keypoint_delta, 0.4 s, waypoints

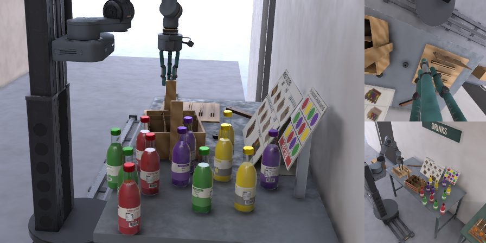R -41 498 2038, -1 100 0, -86 -1 51, 28. Base. Camera 660, 1 31 95, 100 -3 0

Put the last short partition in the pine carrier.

R487532641508501522494501478 B500500500
